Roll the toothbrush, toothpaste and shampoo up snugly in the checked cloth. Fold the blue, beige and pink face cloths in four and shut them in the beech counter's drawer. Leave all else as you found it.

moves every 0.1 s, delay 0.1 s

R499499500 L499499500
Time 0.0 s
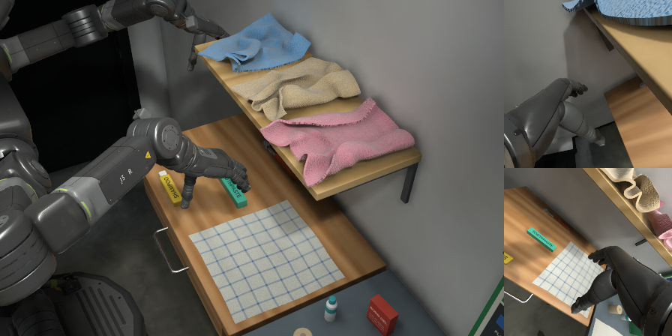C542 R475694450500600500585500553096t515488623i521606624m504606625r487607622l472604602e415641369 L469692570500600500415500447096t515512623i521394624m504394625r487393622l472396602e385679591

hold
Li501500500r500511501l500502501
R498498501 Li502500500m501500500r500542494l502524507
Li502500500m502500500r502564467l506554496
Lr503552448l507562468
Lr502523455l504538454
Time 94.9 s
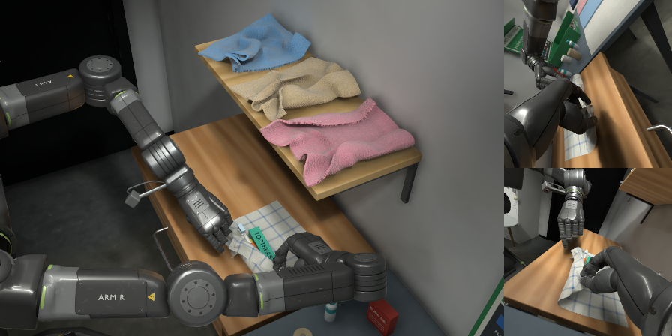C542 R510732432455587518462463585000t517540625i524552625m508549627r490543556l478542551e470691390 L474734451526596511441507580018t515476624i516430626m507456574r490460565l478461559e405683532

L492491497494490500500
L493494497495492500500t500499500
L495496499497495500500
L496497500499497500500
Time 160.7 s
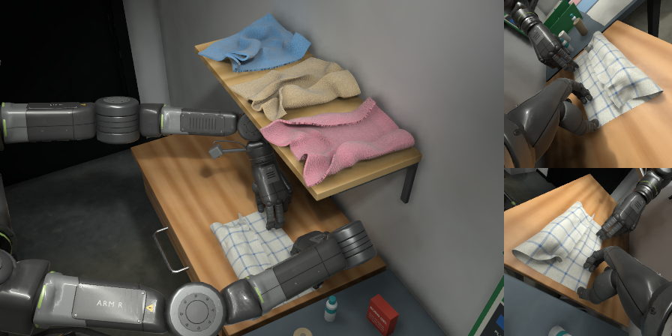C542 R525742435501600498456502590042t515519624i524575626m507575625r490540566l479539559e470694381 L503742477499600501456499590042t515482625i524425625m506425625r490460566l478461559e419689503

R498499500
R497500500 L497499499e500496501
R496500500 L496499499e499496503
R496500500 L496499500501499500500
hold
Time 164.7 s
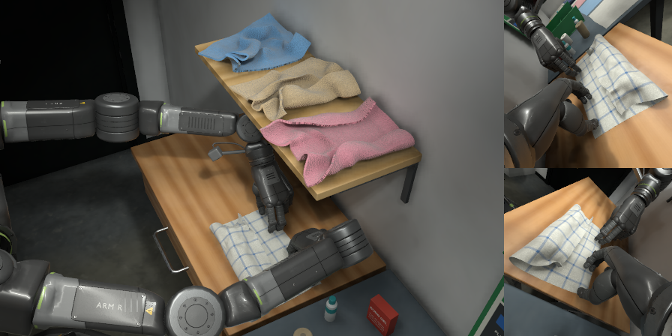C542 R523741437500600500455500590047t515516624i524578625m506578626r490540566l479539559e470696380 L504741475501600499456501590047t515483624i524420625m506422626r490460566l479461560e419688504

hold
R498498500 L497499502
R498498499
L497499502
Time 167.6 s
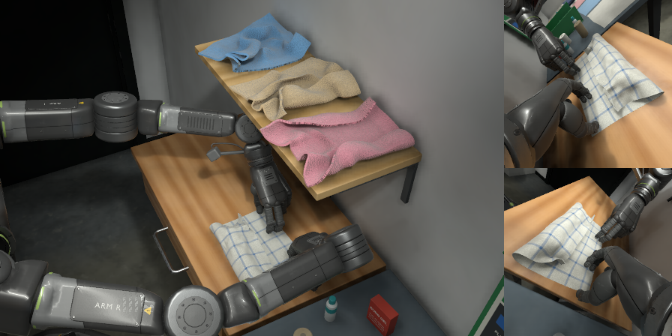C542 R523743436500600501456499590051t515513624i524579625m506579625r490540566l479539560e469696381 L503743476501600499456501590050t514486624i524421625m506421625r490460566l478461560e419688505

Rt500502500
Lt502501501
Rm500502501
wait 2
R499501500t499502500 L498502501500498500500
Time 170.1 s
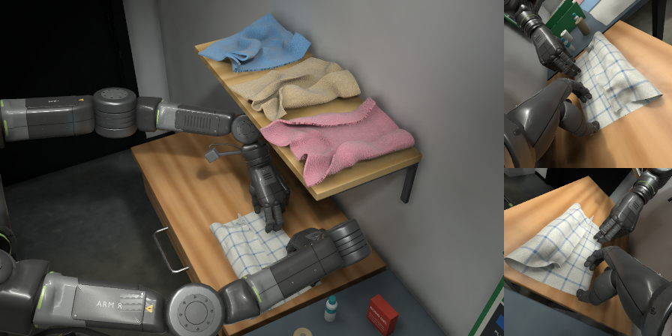C542 R523743438500600500455500590050t515514624i524580625m506579625r490540566l479539560e469696382 L502743476500600500452500588050t515486624i524421625m506421625r490460566l478461560e417689509

hold
Rm500501500 L498504500
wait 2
Lt501500500
Ri500499500
R498503500
L498503501
Rt500501501
hold
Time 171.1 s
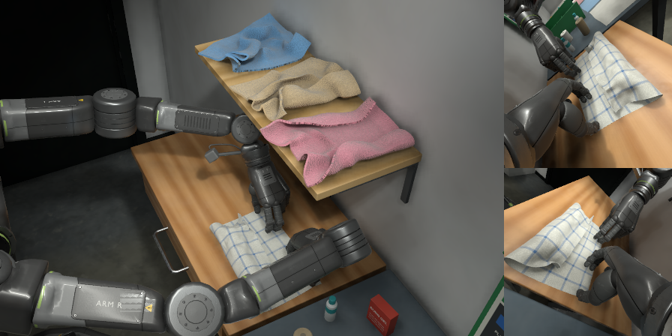C542 R523743438500600500455500590050t515514625i524579625m506579625r490540566l479539560e469696383 L502743476500600500452500588050t515486624i524421625m506421625r490460566l478461560e417689509

Rt500506500i500495500m500495500 Lt500494500i500505500m500505500
R498503501t500511499i500489500m500489500 L499504500t500489500i500511500m500511500
R498503502t500512499i500488500m500488500 L499504499t500488500i500512500m500512500
R498503502t500501500i500498500m500499500 L499504499t500495500i500501500m500504500
R498503500t501508499i499494499m500498499r500501498l500500499 L499504500t501492499i499505499m500504499r500499499l500499499
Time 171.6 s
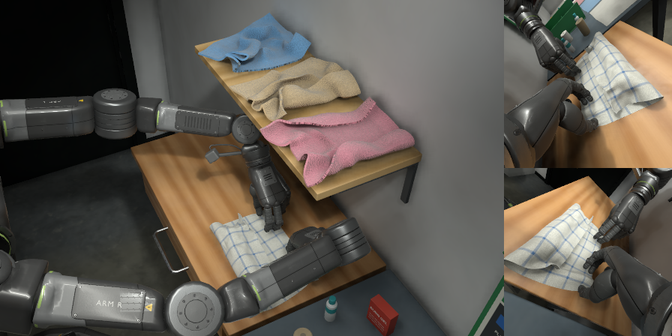C542 R522743439500600500455500589033t515524624i524573626m506569625r490540566l479539560e469696383 L502742476500600500452501588034t514478625i524428626m507429626r490460566l478461560e417689508

R498503500t501515497i499490498m500494498r500500497l500500497 L499504500t502484496i499509498m499508497r500500497l501500497
R498503501t502521494i499487497m499490497l501500497 L499503499t502478494i499513497m499511496l501499497
R498503501i499487497m499491497r500500497 L499503499m500509497r500500497
R498502501t501510497i499489498m500494499r500500497l501501497 L499503500t501490497i499511498m500506499r500500497l501499497
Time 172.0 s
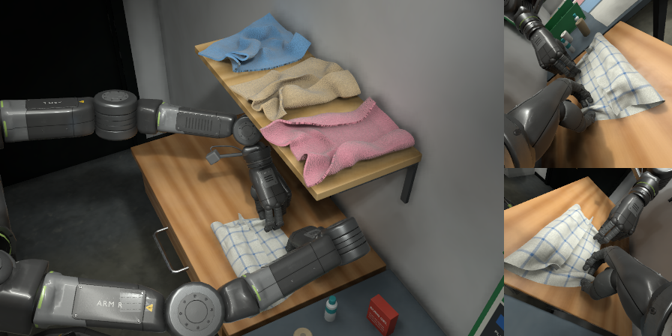C542 R522743440500600501455499590011t516539620i523567624m506563623r490540564l479539557e469696383 L503743475500600499452501588010t516461620i523434624m506437622r490460563l479461557e418689507

R498502500t500504500r500500497 L499502500t500497499r500500497
R498502500t500501501r500500497 Lt500501502i500505500r500500497l500500498
Rt499497502i500495500m500499501r500500497l500500498 Lt499505503i500503500m500500501r500500497l500500498
Rt499495502i500497500m500500501l500500498 Lt499507503i500502500l500500498
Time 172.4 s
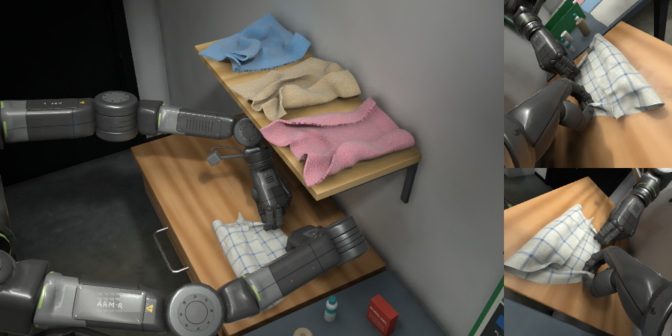C542 R521743440500600500455499589001t517544620i523562624m506559622r490540560l479540554e469697383 L503743474500600499452501588002t516457620i523439624m506441622r491460559l479460554e418689506

Rt499493503m500501502r500501497l500500498 Lt499506502i500502500m500499502r499499498
Rt499494502i500498500r499501499l500501499 Lt499505502l500499499
Rt500495502i500499501m500501501r499502500l500501500 Lt500504502i500501501m500499502r499498501l500499501
Rt500496502r500501502l500501501 Lt500504502r500499502l500500502
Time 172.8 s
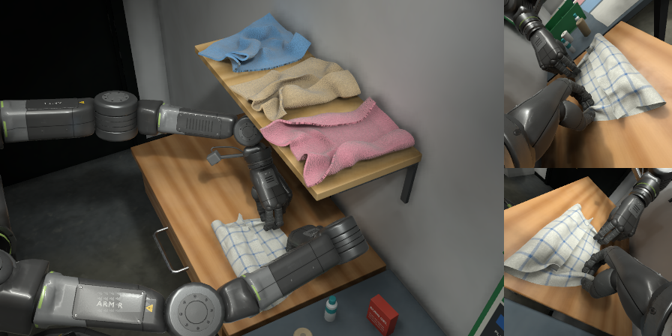C542 R521743441500600501455499590008t515538622i523561624m506559624r490541558l479540552e469697383 L503743474500600499452501588009t515464623i523439624m506440624r490459557l479459552e418689506

Rt500497501r500500503l500500502 Lt500503501r500500503l500501503
Rr500500503l500499503 Li500502500r500500503
Rr500500503 L498504501r500500503l501501502
Rt500503500i500497500m500499500l501499503 Lt500497499i500504499m500502499r500500503l501500502
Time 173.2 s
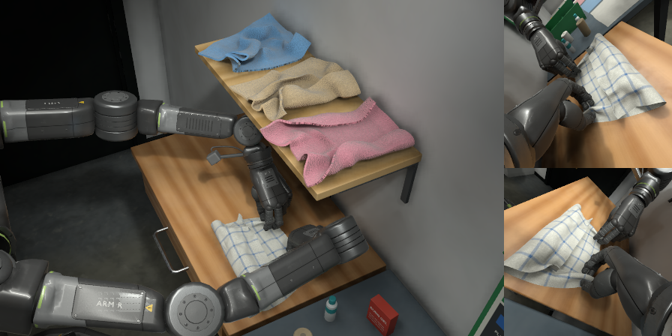C542 R521743441500600501455499590011t515535623i523561625m506560624r490541561l478540555e469697383 L503743474500600499452501588011t515465624i523439625m506440625r490459561l478460555e418689506

Rt501510497i499494498m500495498l501500501 Lt501490497i499507498m500505498r500500501l501500500
R499503499t502517494i499490497m500492497r500500498l500501498 L498503502t502483494i499510497m500509496r500500498l500499498
Rt502516494i499489497m499492497l500500498 L497503502t502484494i498510497
Ri499490497r500500497l500501498 Li499510497m500506498r500500497l500499498
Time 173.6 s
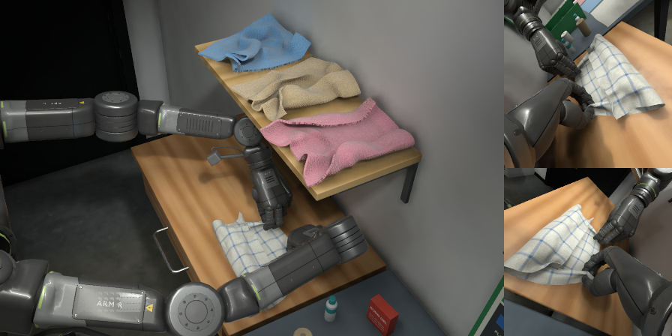C542 R521743441500600501455499589000t516545621i523559625m506556623r490541561l478540555e469697383 L503743474500600499452501588000t516456621i523442625m506444623r490459561l479460555e418689506

Rr500501497l501501498 Lr500499497l500499498
Rt501509497i498490497m500494498 Lt501490496l500499498
Rr500501497l500501498 Li498510497m499507497r500499497l500499498
Rt501509496m500493497l500500498 L497504503t501489496l500499498
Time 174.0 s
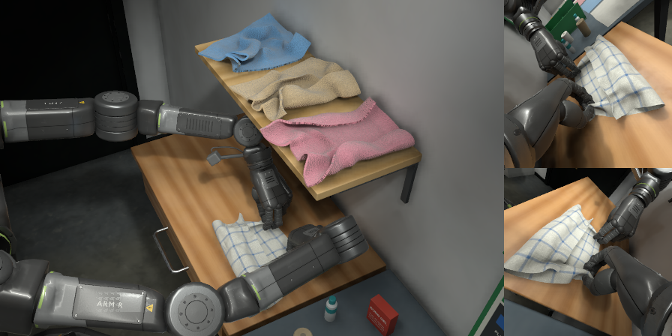C542 R521743441500600501455499589000t517546621i523558625m506556624r490542558l479541553e469697383 L503743474500600499452501588000t517456621i524443625m506444624r490458558l478459553e418689506

Rt501510496i498489496m500492497r499501498l500500498 Lm499508497r500499498
Li498510496
L498504503t501488495i498511496
Rt501511495 Lm500508496
hold
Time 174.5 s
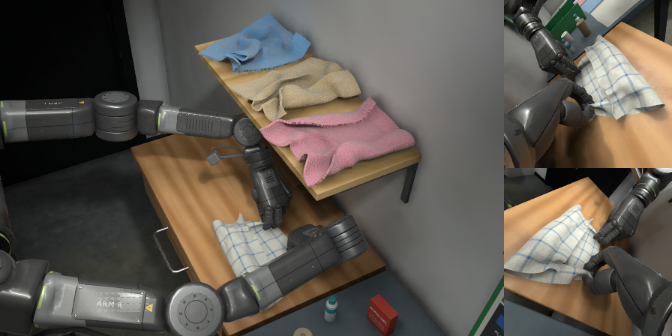C542 R521743441500600501455499589000t517546621i523558625m506555624r490543556l478541551e469697383 L503743474500600499452501588000t516456621i524443625m506445624r490457556l478458551e418689506

hold
R499502498500501499500 L497503503502500499500
R499500497501501498500 L497501503502500498500
R498498497502500496500 L496498503502500497500
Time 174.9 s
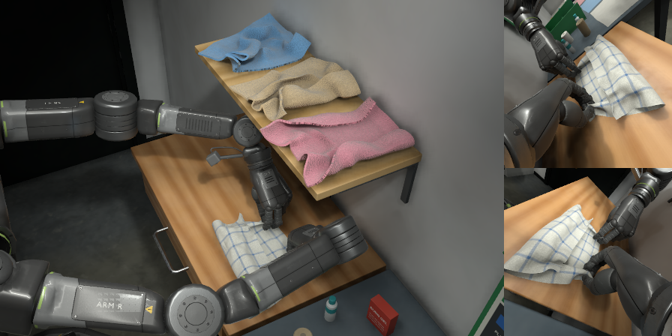C542 R521743441500600501456499590000t517546621i523558625m506555624r490543556l478541551e469697383 L503743474501600500452501588000t517456622i524443625m506445624r490457556l478458551e418689507

R497494497503500495500 L496495502503500495500
R495490497504500493500 L494491500503500492500
R493488496506501491500 L493488500504500490500
R492487495507501491500 L493488500504500489500
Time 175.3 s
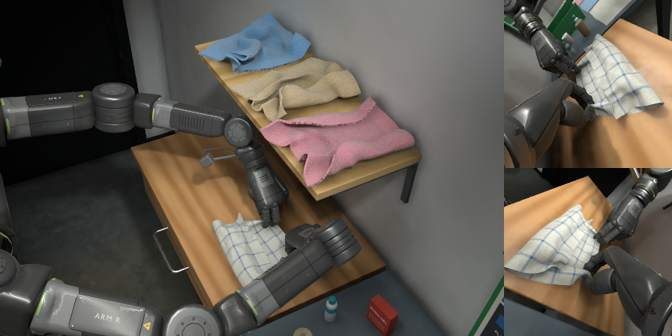C542 R521740440509599506456498590000t517546621i523558625m506555624r490543556l478541551e468700375 L502740474510599504452502588000t517456622i524444625m506445624r490457556l478458551e415689515

R493488494507501491500 L493488499504500488500
R493489495507501490500 L492489498504499488500
R492490495507501490500 L492489498504499488500
R491489495507501490500 L491489498504499488500e490491517
